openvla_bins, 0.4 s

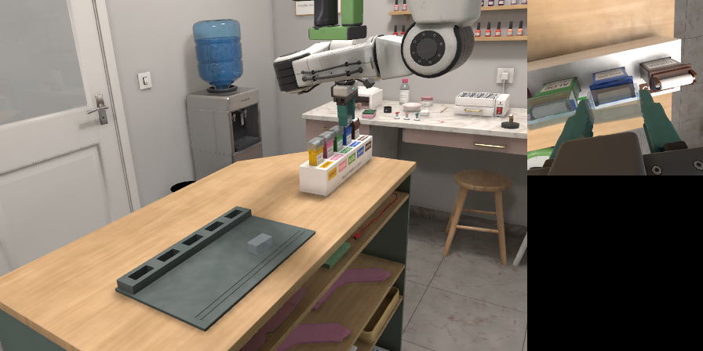R 280 -190 1487, 12 89 44, 52 -44 73, 54. Base. Camera 531, -6 -94 -35

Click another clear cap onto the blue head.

129 134 132 113 126 135 120 128 128 128
